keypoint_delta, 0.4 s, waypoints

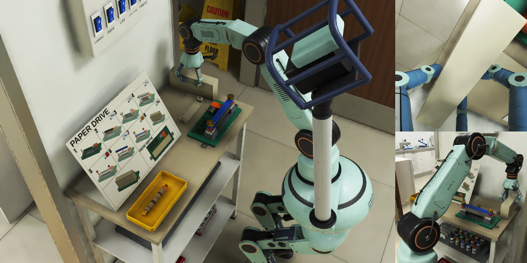R -27 1197 1447, 0 100 0, -46 0 -89, 57, tips 0 -41 144, 29 18 141, -28 18 141. Base. Camera 1272, 0 72 69, 100 0 0

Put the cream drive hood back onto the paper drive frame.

R514436475504499478496499521t500512495i493494495m506494495
